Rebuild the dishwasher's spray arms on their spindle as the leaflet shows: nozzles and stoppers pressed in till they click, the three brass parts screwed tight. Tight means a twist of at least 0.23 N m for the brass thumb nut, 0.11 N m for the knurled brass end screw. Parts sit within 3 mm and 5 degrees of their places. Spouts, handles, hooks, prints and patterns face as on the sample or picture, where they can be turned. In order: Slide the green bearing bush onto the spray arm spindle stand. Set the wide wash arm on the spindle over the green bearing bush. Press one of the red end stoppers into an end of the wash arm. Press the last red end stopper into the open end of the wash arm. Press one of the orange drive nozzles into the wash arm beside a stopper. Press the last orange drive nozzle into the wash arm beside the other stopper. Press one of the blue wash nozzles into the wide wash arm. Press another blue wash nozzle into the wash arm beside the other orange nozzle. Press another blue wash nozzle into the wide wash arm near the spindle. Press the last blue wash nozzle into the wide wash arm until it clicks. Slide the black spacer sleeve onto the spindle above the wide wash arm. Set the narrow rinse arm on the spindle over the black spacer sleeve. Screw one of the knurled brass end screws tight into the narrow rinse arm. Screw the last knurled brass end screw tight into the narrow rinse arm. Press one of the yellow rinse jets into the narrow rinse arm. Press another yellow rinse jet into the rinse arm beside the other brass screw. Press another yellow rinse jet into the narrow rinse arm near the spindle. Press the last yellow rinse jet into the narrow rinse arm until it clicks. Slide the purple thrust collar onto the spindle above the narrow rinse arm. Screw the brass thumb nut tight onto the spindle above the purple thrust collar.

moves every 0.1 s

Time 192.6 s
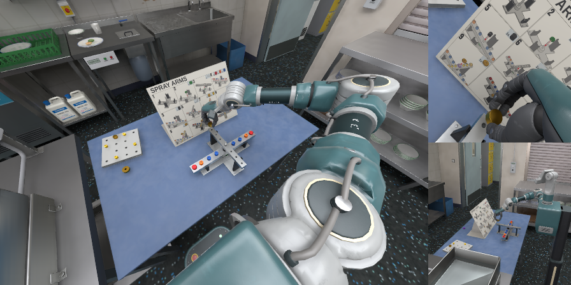C555 R494626364499600499424500564016t514530625i524560626m506561625r490543556l478542551e587556319 E465554

R507498501500499500500
hold
hold
hold
R500505499500500501500
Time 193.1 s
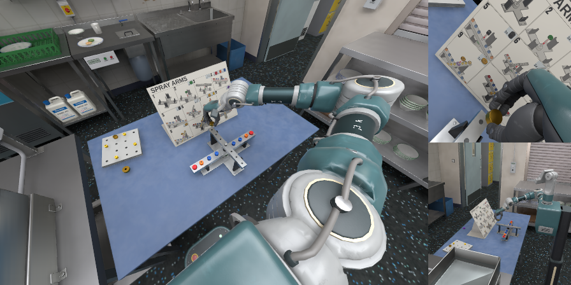C555 R495625365499600499423500564016t514530625i524560626m506561625r490543556l478542551e588556317 E465554

R500511499501500502500
R500515499501500502500
R499515498
R499512498500500501500
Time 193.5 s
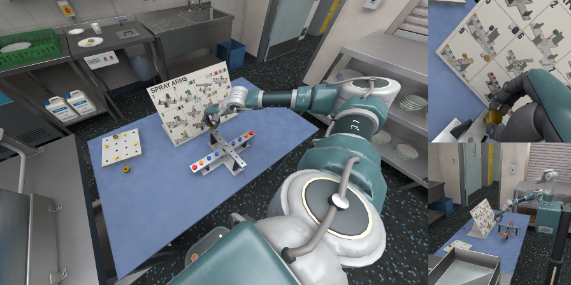C555 R495631365497600500423498564016t514530625i524560626m506561625r490543556l478542551e588558318 E465554

R499508498
R500506498
R500506498
hold
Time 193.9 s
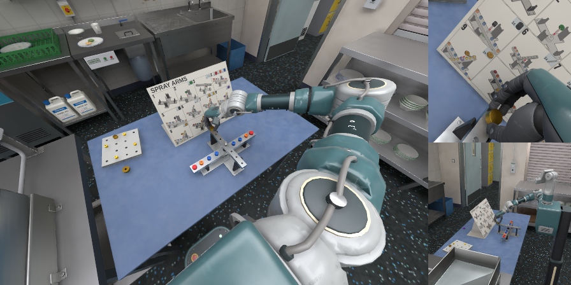C555 R495634365496600499423497564016t514530625i524561626m506561625r490543556l478542551e587558318 E465554

hold
Rt502512497i498492497
hold
R499501498500502500500
R500501498500514500500
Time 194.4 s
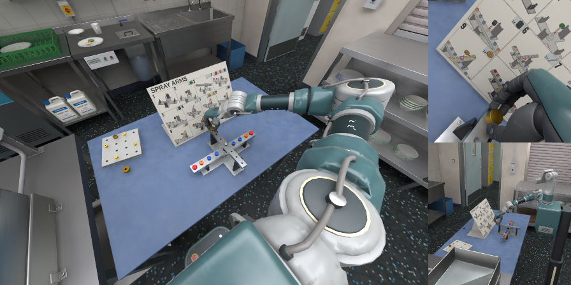C555 R495635365496600499424497565016t514530625i524561626m506561625r490543556l478542551e587558318 E465554

R500501498500527500500
R499501498500538500500
R499501498500545500500
R499500498500550500500
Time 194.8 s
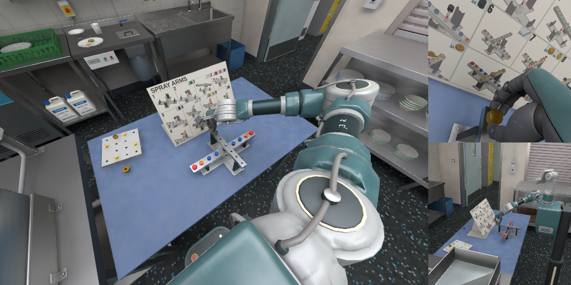C555 R495635365496600501471498596016t514530625i524561626m506561625r490543556l478542551e583561321 E465554

R499500498501554500500e463509524
R499500498501555499500
R499500498500555499500
R499500498500555499500
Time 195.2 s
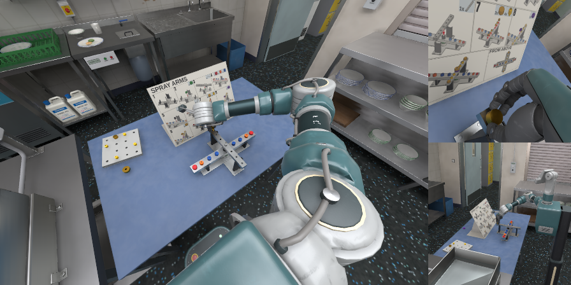C555 R495635365498600504547498588016t514530625i524561626m506561625r490543556l478542551e567565331 E465554

R499500498500555499500
R499500498500555499500e457506513
R499500498500555500500e457490513
R499500499500555500500e461481511
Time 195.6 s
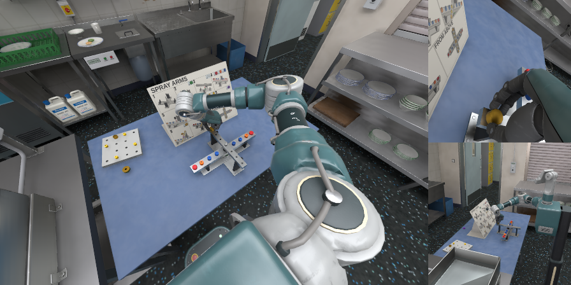C555 R496635365501600504595498530016t514530625i524561626m506561625r490543556l478542551e549567336 E465554

R499499499500556500500e463477509
R499499499500556500500e469477506
R499499500500555500500e473479504
R499499500500555500500
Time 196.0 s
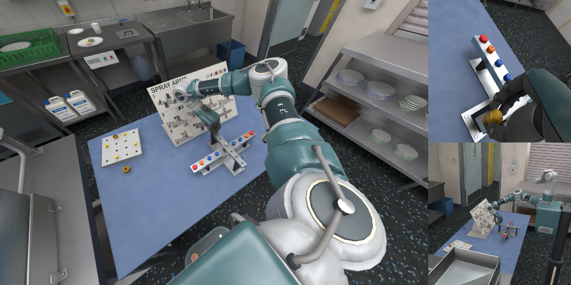C555 R496635365504600501589497454016t514530625i524561626m506561625r490543556l478542551e537558339 E465554

R500499500500554500500e495505500
R501499500500554501500
R501499500500554501500
R500499500500554500500
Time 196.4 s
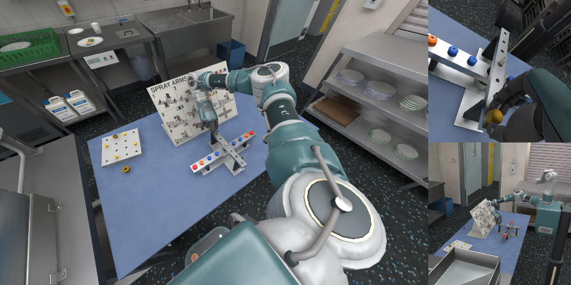C555 R496635365504600498530497405016t514530625i524561626m506561625r490543556l478542551e538560339 E465554

R500500500500554500500
R501500499501554501500
R501500499501554501500
R501500499500555501500
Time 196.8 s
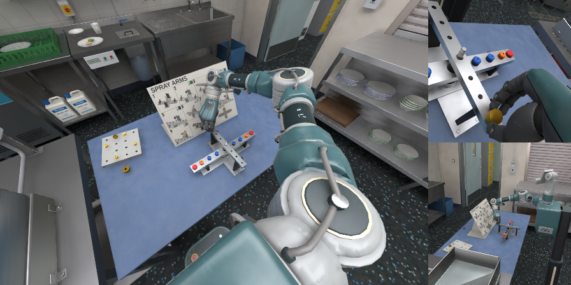C555 R496635365502600497464498407016t515530625i524561626m506562625r490543556l478542551e553562336 E465554

R501500499500555501500
R502500499501554501500
R502500499501554500500
R502500499501552500500
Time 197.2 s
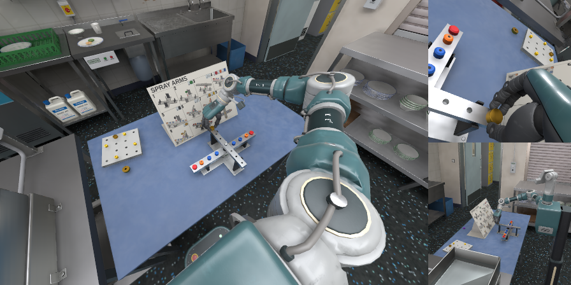C555 R496635365499600496408498460016t515530625i524561626m506561625r490543556l478542551e573560328 E465554

R502500499501547501500e534489479
R502500498501543501500
R501500498501536500500
R500501497501528500500t501508498i499494498m500496499
